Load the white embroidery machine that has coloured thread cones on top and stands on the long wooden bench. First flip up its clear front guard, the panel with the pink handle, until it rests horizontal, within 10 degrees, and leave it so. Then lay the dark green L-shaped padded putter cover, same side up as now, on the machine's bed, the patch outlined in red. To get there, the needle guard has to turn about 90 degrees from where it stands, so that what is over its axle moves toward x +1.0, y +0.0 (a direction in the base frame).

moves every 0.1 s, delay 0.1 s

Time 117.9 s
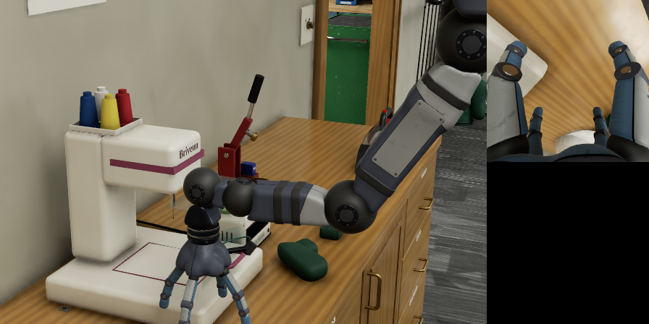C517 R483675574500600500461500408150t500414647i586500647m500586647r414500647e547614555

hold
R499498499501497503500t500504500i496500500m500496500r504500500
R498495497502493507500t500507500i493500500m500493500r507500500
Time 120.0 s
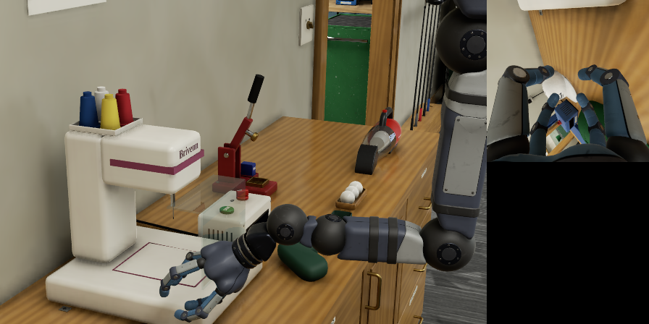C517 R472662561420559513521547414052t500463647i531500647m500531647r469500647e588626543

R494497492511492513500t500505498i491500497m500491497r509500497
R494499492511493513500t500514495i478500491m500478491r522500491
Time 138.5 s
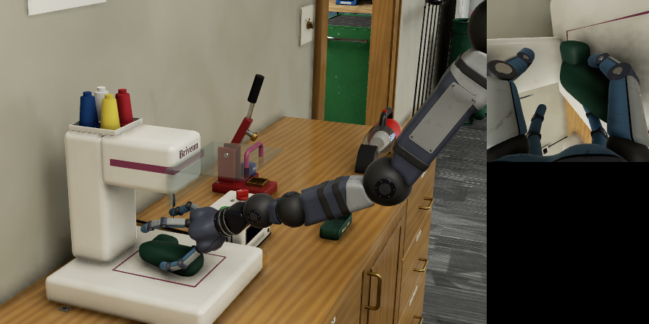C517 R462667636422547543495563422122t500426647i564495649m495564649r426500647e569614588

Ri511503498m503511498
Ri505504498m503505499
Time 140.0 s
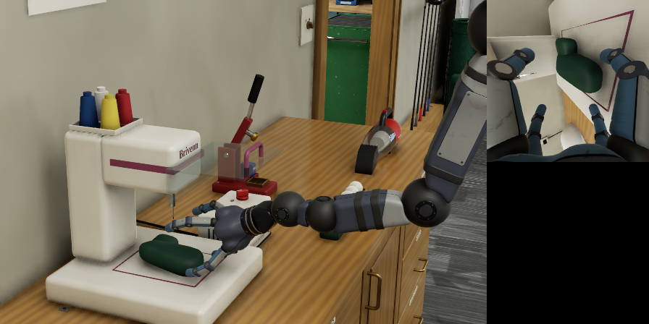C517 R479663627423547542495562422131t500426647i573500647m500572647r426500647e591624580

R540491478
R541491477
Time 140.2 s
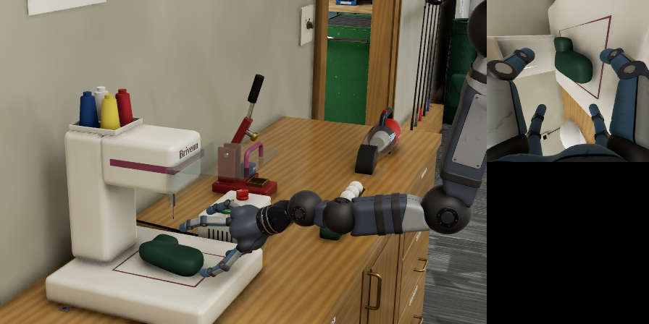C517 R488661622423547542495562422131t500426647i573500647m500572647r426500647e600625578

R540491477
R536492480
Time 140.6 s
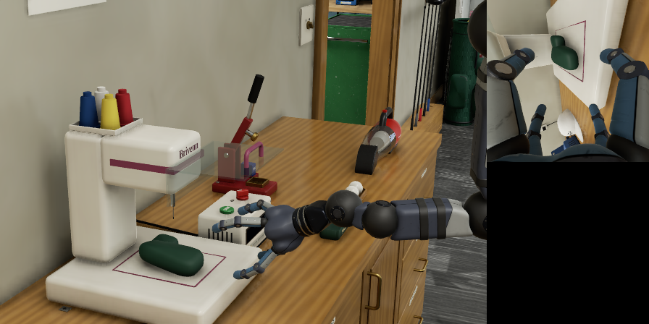C517 R504657613423547542495562422131t500426647i573500647m500572647r426500647e617626576

R515497491
R507498495
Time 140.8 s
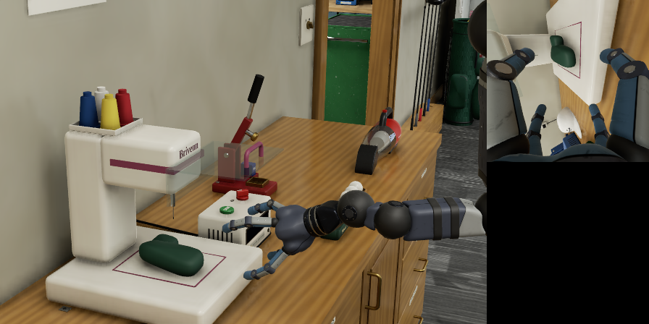C517 R507656611423547542495562422131t500426647i573500647m500572647r426500647e620625576

hold
R500500500
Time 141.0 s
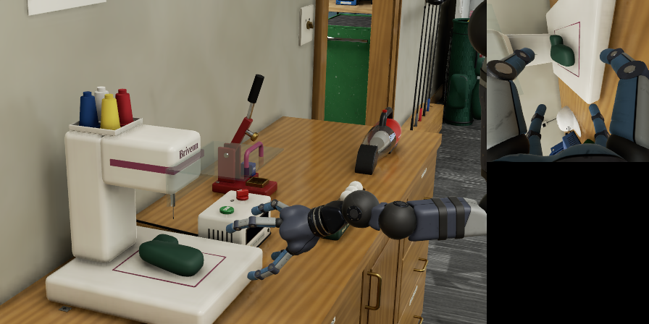C517 R508656611422547542495563422131t500426647i573500647m500572647r426500647e621625576

hold
hold
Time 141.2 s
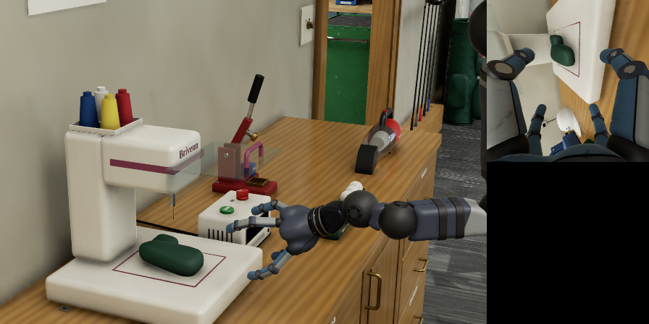C517 R508656611423547542495563422131t500426647i573500647m500572647r426500647e621625576

hold
hold
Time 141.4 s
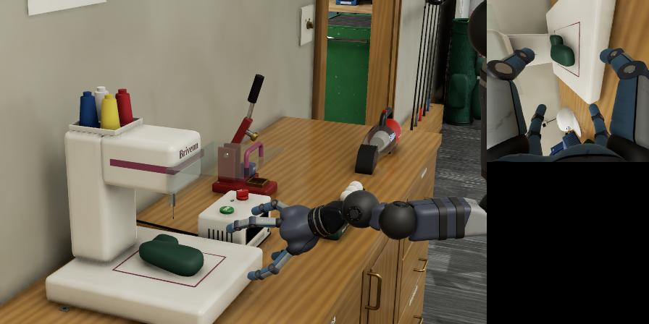C517 R508656611423547543495563422131t500426647i573500647m500572647r426500647e621625576

hold
hold
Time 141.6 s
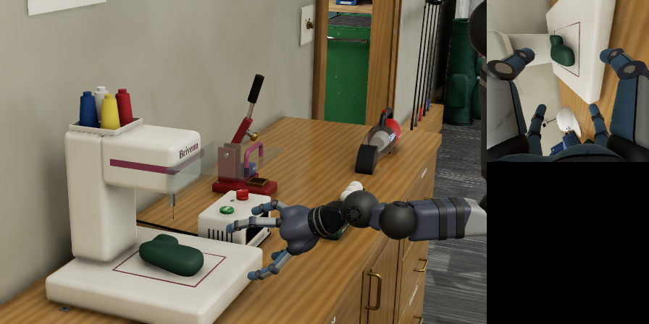C517 R508656611423547543495563422131t500426647i573500647m500572647r426500647e621625576

hold
hold
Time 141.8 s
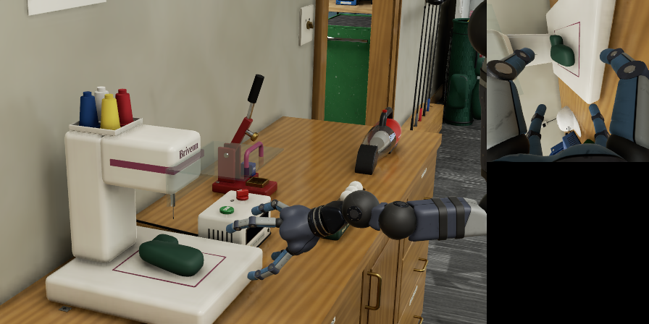C517 R508656611423547543495563422131t500426647i573500647m500572647r426500647e621625576

done
